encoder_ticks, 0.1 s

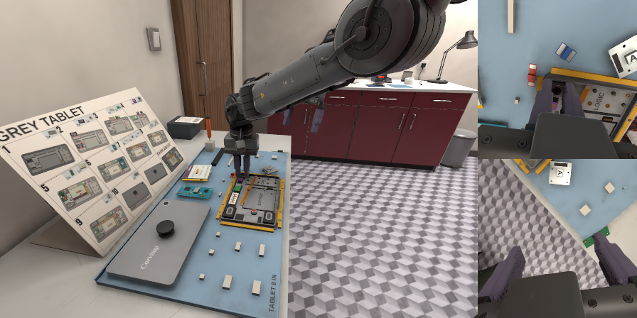R joints -58 -6 12 123 -35 -52 -30, 110 -213 144, 18 21 -96, 76 -65 0, 94. L joints 6 -8 -50 59 -3 -68 -45, 293 -86 33, -2 -2 -100, -99 14 1, 16. Torso joints 726. Base. Camera 254 511 395, 7 -88 -47, -100 -8 -1
1393,1984,2184,3446,1653,1459,1703,94,2116,1954,1477,2714,2018,1271,1535,16,726,0,0,2048

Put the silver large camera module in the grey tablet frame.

1393,1984,2184,3446,1652,1459,1704,94,2117,1953,1479,2711,2017,1272,1535,31,726,0,0,2048
